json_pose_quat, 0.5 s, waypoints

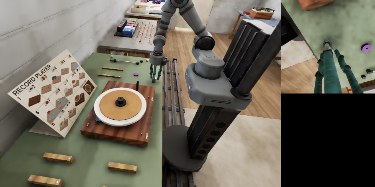R 338 -170 34, -1 0 -100, 93 36 -1, 48. Base. Camera 370 729 651, 5 -75 -66, -99 -12 6
{"arm": {"position": [0.338, -0.170, 0.034], "rotation": [0.003, -0.565, -0.825, 0.001], "gripper": 0.048}, "base": [0.000, 0.000, 0.000]}

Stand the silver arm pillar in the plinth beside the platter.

{"arm": {"position": [0.338, -0.170, 0.026], "rotation": [0.002, -0.561, -0.828, -0.003], "gripper": 0.002}, "base": [0.000, -0.001, 0.000]}
